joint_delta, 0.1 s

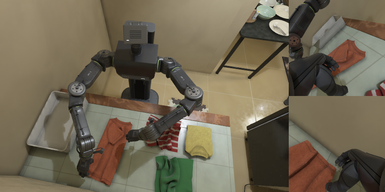R joints 101 20 -111 54 80 -55 50, 732 -170 923, 2 0 -100, 99 -15 2, 53, tips 13 6 104, 18 73 105, 3 72 105, -11 73 102, -23 75 91. L joints 110 32 -107 84 130 -62 -48, 537 63 971, 2 8 -100, 1 100 8, 50, tips 13 -8 104, 18 -70 105, 3 -70 105, -10 -71 102, -24 -73 92. Torso joints 619. Base. Camera 752 119 1909, -46 -4 -89, -12 99 2

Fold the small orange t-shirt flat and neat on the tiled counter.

R509479503489500478517501t500500500i500500500m500500500r500500500l500500500 L514544501532503526547500t500500500i500500500m500500500r500500500l501501500 B500500500
